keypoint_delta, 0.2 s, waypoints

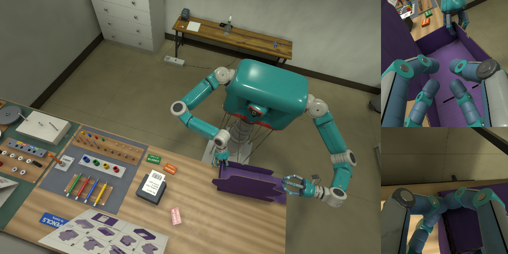R 267 1048 403, 18 95 -27, 52 -32 -79, 6, tips 0 -4 115, 8 0 117, 0 15 119, -14 0 120. L 540 908 261, -90 24 37, 27 -38 89, 20, tips 0 16 123, 17 0 123, 0 -17 123, -17 0 123. Base. Camera 1077, 7 85 52, 100 -8 0

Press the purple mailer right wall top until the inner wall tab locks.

R499500500505498495498502504t500500499i488500491m500485491r518500488 L448474515523544510516531508i501500500m500500500r499500500 B500500500
